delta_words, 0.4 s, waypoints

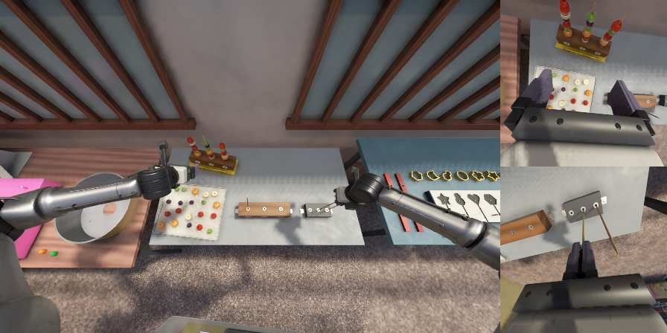R 367 677 171, -1 100 3, 99 1 -10, 3. L -255 575 269, 5 78 63, 100 0 -9, 94. Base. Head 6 64. Camera 940, 0 90 43, 100 0 0

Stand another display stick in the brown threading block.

R left 36 up 53 tipaway 0 close 3 L right 0 B500500500 E500500
